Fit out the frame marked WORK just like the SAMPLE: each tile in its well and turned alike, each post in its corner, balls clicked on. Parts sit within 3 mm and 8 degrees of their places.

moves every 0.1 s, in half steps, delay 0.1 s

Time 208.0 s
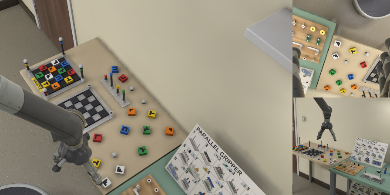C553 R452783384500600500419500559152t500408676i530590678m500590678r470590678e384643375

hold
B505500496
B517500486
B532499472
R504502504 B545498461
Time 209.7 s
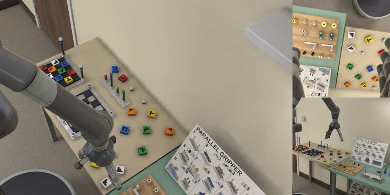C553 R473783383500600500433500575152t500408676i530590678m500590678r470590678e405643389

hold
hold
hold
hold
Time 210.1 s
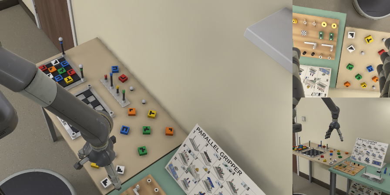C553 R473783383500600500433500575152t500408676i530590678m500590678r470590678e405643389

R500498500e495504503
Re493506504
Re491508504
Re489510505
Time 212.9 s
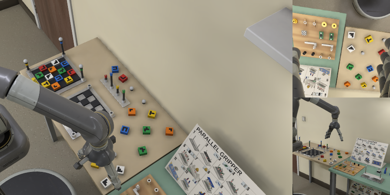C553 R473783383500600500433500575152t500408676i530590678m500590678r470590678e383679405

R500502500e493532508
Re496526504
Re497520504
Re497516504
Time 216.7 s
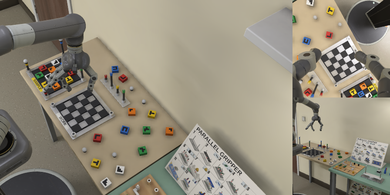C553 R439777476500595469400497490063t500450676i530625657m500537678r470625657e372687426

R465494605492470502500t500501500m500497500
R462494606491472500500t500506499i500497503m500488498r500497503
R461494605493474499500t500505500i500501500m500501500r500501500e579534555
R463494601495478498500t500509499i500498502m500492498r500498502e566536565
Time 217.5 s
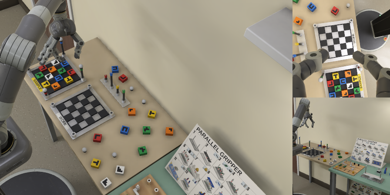C553 R424774516514591461410495457048t500463676i530623659m500534678r470623659e403700444

hold
R502500499
hold
R503502496501502502500
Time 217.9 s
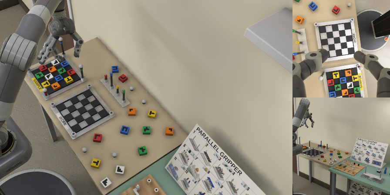C553 R424774517514591461410496457049t500463676i530623659m500535678r470623659e404701446

R509508487501506502500
R521518470503512501500
R535532449504520500500
R544542431505530502500
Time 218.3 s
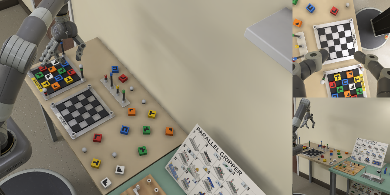C553 R427777512511592462407496463049t500463676i530623659m500535678r470623659e404700443

R554550420508538503500e513494437
R555554414508544503500
R556554411510550502500
R557554413512554501500
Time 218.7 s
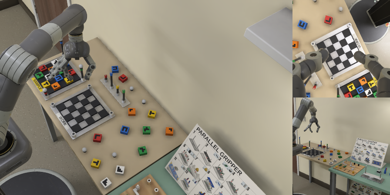C553 R438789494499594465400496493049t500463676i530623659m500535678r470623659e407699430

R557556413511556499500
R556556411511558499500e506504441
R555556412512558496500e504504440
R555558412511560495500e501504444
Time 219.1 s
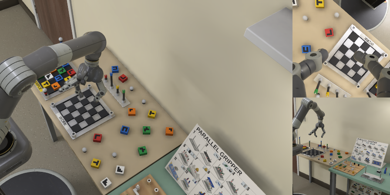C553 R449800478487596475405495530049t500463676i530623659m500535678r470623659e408699417

R553558413510560493500e499506449
R554558415509560491500
R554560415509560491500
R551562414508558489500
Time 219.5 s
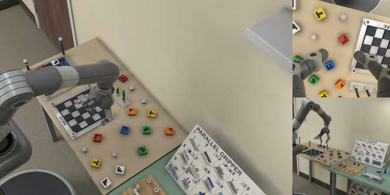C553 R463815457484598491433496574049t500463676i530623659m500535678r470623659e408700406

R551562414507558487500
R550562417505556488500
R549564420504552489500
R550568421503550487500e521526462
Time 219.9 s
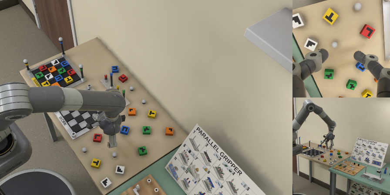C553 R474829439489599502471495595049t500463676i530623659m500535678r470623659e410703397

R549572424501546488500
R543574429499540489500
R537572444500534491500
R525564461499524494500
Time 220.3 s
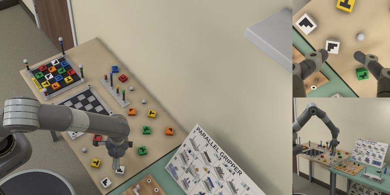C553 R484845423497600505504495600049t500463676i530623659m500535678r470623659e417710390

R513548480497512495500
R504528496498504496500
R501510502
hold
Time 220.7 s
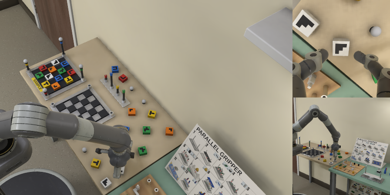C553 R487854419500600505514495599049t500463676i530623659m500535678r470623659e422715388

hold
R499500503
R499506503
R501516502
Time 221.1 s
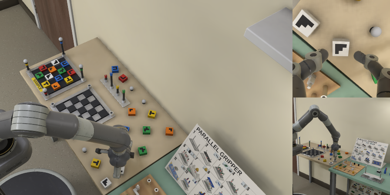C553 R487854419500600505513495599049t500463676i530623659m500535678r470623659e422715388

R501526502
R501530502499502498500
R501526502t500506500m500493500
R498520501t500512500m500488500
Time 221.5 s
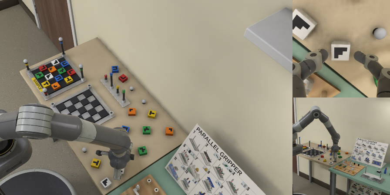C553 R487860419501600504514496599049t500463676i530623659m500535678r470623659e425718389

R498512501t500505500m500496500
Rt500502500i500500499m500497499r500500499
Ri500499501m500498499r500499501
Rt500503500i500499501m500495499r500499501
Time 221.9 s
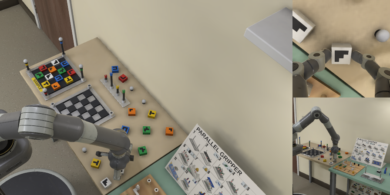C553 R487862419501600504514496599037t500469676i530622659m500529678r470622659e426719389

Ri500500499r500500499
Rt500503499i500499500r500499500
hold
Ri500497503r500497503
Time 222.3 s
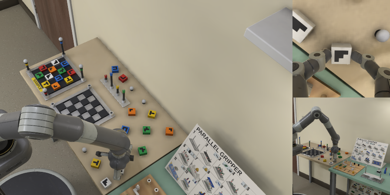C553 R487862419501600504514496599035t500469676i530619661m500528678r470619661e426719389

R500494500
R500480500
R494466510500502500500i500500499r500500499
R476454532500508500500
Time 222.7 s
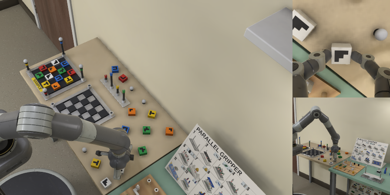C553 R487859419501600504514496599035t500469676i530617664m500528678r470617664e425718389

R456450555500514500500e462456528
R440456577500520500500i500499501r500499501
R430466589501524502500
R427476595501526502500
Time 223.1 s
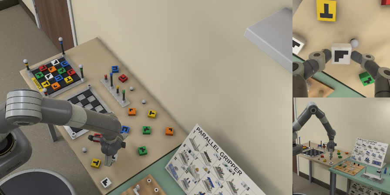C553 R476849433502600504526496596035t500469676i530617663m500528678r470617663e417709396

R425482596501528502500
R425488596501530502500
R427492595500530500500
R425494596500530500500
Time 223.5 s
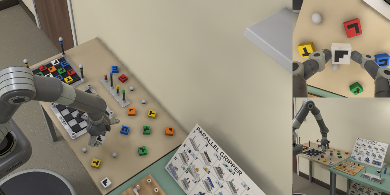C553 R462846451502600504545496589035t500469676i530616664m500528678r470616664e410701410

R426496597503530501500
R426498597503530501500e484492553
R425502596501528502500
R425506596501526502500
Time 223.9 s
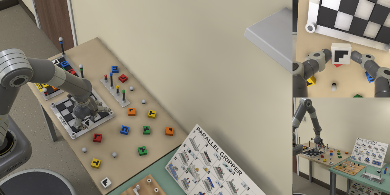C553 R443845475504600503566495575035t500469676i530616664m500528678r470616664e405697424

R426512593503524501500
R433516585502522499500
R445520570500516500500
R466526544501508502500
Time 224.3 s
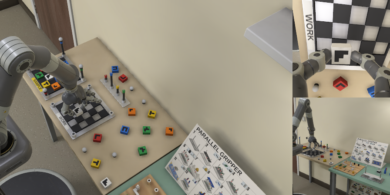C553 R427848494504600502578495562035t500469676i530616664m500528678r470616664e402698439

R486526521503504501500
R496522504
R500516500
hold
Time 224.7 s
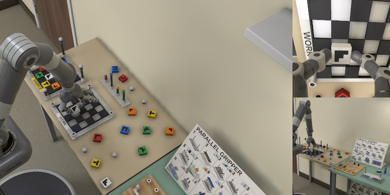C553 R424853498504600503580495560035t500469676i530616664m500528678r470616664e404701446

hold
hold
hold
R497504499503500501500
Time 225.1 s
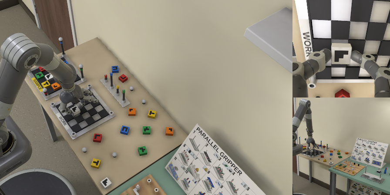C553 R424854498504600503580495560035t500469676i530616664m500528678r470616664e405701446

R496508496506502499500
R497512495513502500500
R500516496518500500500
R501516497513500500500
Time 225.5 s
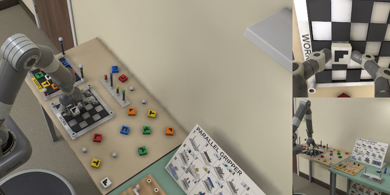C553 R424856498504599510581491559035t500469676i530616664m500528678r470616664e405701445

R501512502
R499506503
R500502500
R500502496498500501500
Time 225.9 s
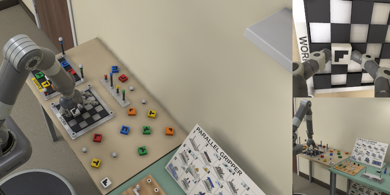C553 R424858498504599514581489558035t500470676i530616664m500528678r470616664e407702445

R498502492494500501500m500497500
R500504496487500500500t500501500m500499500
R499506503482500500500t500499500m500501500
R498504505487500500500t500497500m500501499
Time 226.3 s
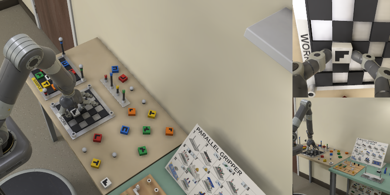C553 R424859497504600507581493559036t500470675i530616664m500529679r470616664e407702447

R499500503t500495500m500502499
Rt500494501m500504500
Rt500493500i500504497m500505500r500504497
Rt500495500i500507495r500507495
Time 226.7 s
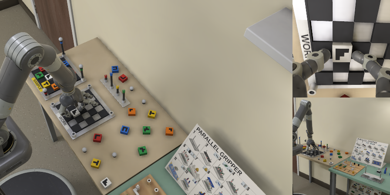C553 R424859497504600503581495559043t500466675i530616664m500532678r470616664e407703450

Ri500507494r500507494
R500498500t500497501i500505496r500505496
R500488500i500503497r500503497e502496486
R501476497500498500500t500500501i500505496r500505496e497490477
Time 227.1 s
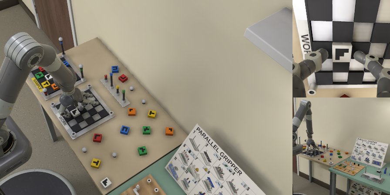C553 R424858498504600503581495559051t500462676i530621661m500535678r470621661e406703450

R510464488500492500500t500501500e490484467
R521460479498484501500e488482454
R541464457498472501500i500501499r500501499e499486440
R560472437500458500500
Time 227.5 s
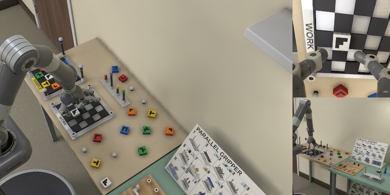C553 R427851494504600503575495566050t500462676i530625657m500535678r470625657e405700442

R570482425500448500500
R572492420498444501500
R572500421498442501500
R572506421500444500500
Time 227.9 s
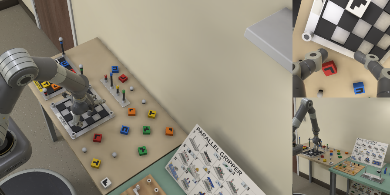C553 R440847480502600504548495588050t500462676i530625657m500535678r470625657e408699427

R565514429500454500500
R554522442500466500500
R530526467499480498500
R512526487499492498500
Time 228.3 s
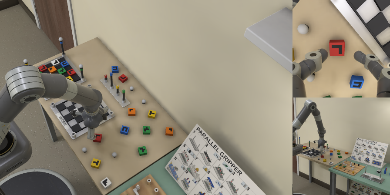C553 R455851464500600505513495599050t500462676i530625657m500535678r470625657e415703414

R501516497e513510500
hold
hold
hold
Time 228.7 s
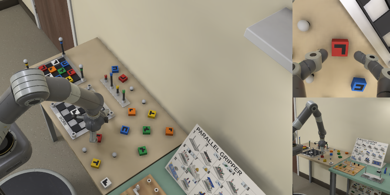C553 R456854463501600505511495599050t500462676i530625657m500535678r470625657e418706413

R501512502
R503526501
R502530499
R500528500500498500500t500505500m500496500
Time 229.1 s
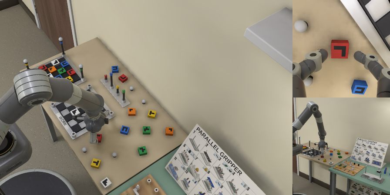C553 R456857463501600505511495599050t500462676i530625657m500535678r470625657e420707414

R500522500t500512500m500488500
R500514500t500509500m500492500
Rt500503499i500497502m500497499r500497502
Rt500501499i500496504m500498499r500496504
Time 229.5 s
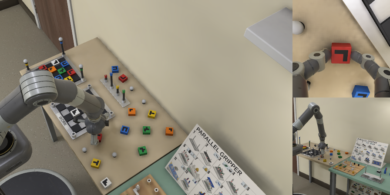C553 R456862463500600505510495599036t500469676i530625657m500528678r470625657e424710416

Rt500503499i500494505m500495499r500494505
Ri500494505r500494505
Ri500496503r500496503
Ri500497502m500496499r500497502
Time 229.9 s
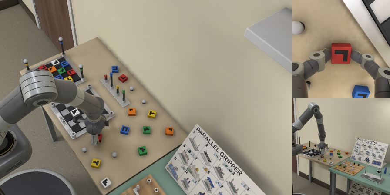C553 R456862463501600505510495599035t500469676i530617663m500528678r470617663e424710416

hold
R500498500
R500486500500504500500
R497468504500510500500
R483450520500532500500
R467438537500556500500
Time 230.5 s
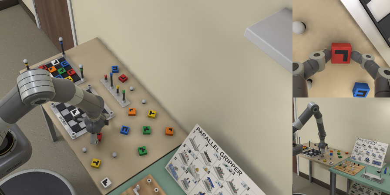C553 R456858463501600505514495599035t500470676i530616664m500528678r470616664e421708415

R456446551500570500500
R449462559500576500500
R450474561500580500500
R450480561501578502500e465486546
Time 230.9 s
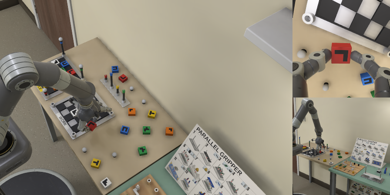C553 R447847473504600504560495580035t500470676i530616664m500528678r470616664e407699425

R451486558501578502500e471490541
R453490555501578502500e471494546
R453494557501578502500e474496547
R451496558500580500500e478500545
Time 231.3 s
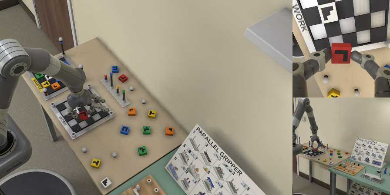C553 R436844486505600501595495532035t500470676i530616664m500528678r470616664e400696435

R451500558500580500500e479502544
R449502559500578500500e481506547
R446506563500578500500e483508551
R445512565502578499500e485512555
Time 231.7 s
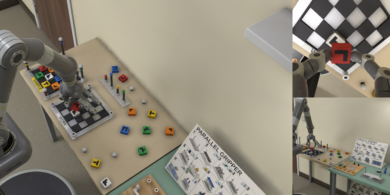C553 R425843499504600498596495472035t500470676i530616664m500528678r470616664e395696446

R447520564502570499500e488518557
R453528555502560499500e493522557
R470532535500540500500e500520545
R486530516502520499500e504516531
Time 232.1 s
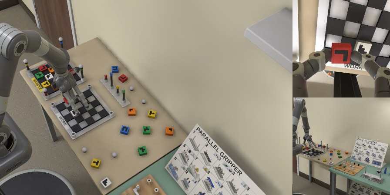C553 R414848512503600496568495426035t500470676i530616664m500528678r470616664e392700458

R497524504502508499500e506512517
R499518498
hold
R500502500
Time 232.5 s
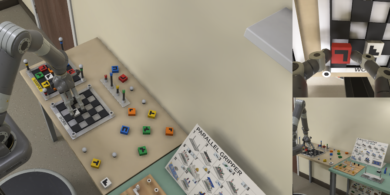C553 R412853514503600496560495420035t500470676i530616664m500528678r470616664e393703463

hold
hold
R498502501499500498500
R498504501496502493500
R496512500497502486500
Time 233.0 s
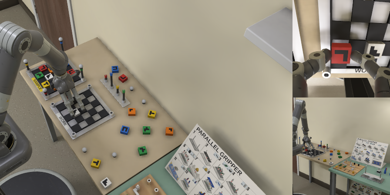C553 R412854514504600496560494420035t500470676i530616664m500528678r470616664e393703464

R496516500500500482500
R497516499500498487500
R503512501
hold
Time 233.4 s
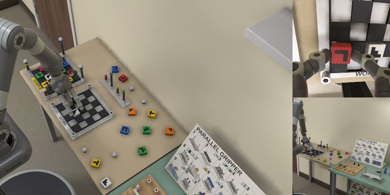C553 R412857514514599495559488420035t500470676i530616664m500528678r470616664e387704469

R500502500
R493500499501500502500
R491502500501502506500t500502500m500497499
R500504500500502513500t500501500m500499500
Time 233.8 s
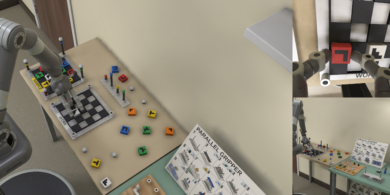C553 R411858514514599495559488420035t500470676i530616664m500528678r470616664e387704470

R504504500500500518500t500499500m500501500
R504502500500500513500t500497500m500502500
R502498499501500506500t500496500m500503500
R500498500t500495500m500504500
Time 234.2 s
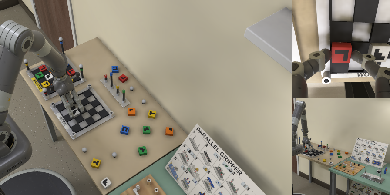C553 R411859514504600495560493420038t500469676i530616664m500530678r470616664e394706467

Rt500495500i500504497m500505500r500504497
Ri500506495r500506495
Ri500507494r500507494
R500498500i500505496r500505496
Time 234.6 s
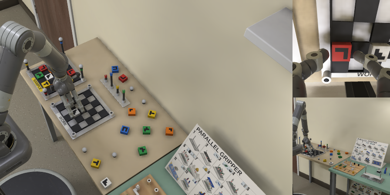C553 R411858514503600495560494420048t500463676i530619662m500535678r470619662e395706467

R500486500i500503497r500504497
R502474499i500502499
R515460495502502499500i500501499
R535454489501506497500
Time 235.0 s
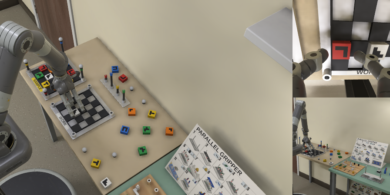C553 R411855514503600495560494420049t500463676i530624657m500535678r470625657e394704465

R564456479502510495500
R589464471504514494500
R605472468505516493500
R611478467504518491500
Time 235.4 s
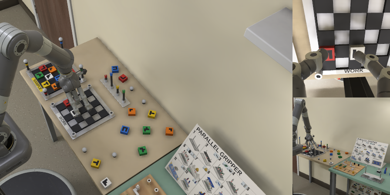C553 R424846510507600497553494416050t500463676i530624657m500535678r470625657e393700457

R611484467506520490500e527502478
R613488466505520488500e529504481
R612490464505522488500
R611492467504524487500
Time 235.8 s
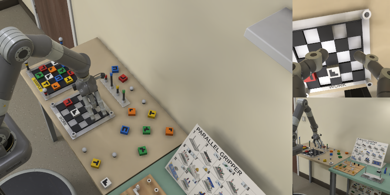C553 R449842503513599500540495409050t500463676i530624657m500535678r470625657e399700452

R611494467504524485500
R610496465504522485500
R610498465504522485500
R611500467502524486500
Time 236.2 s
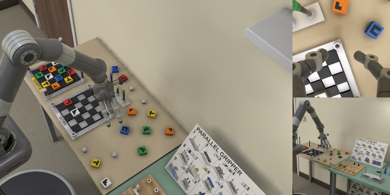C553 R471841497521598500525495403050t500463676i530624657m500535678r470625657e405703452

R611502467502524486500e538528510
R611504467502524486500
R611506467502522486500
R612508469499522485500
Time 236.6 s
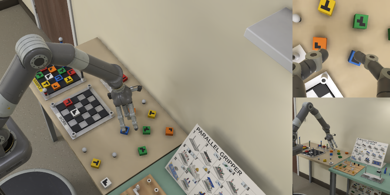C553 R499841488531595497504495400050t500463676i530624657m500535678r470625657e414710454

R612510469499520485500
R610512470500520487500
R609518468500518487500e553560512
R607524469498516487500e554566509
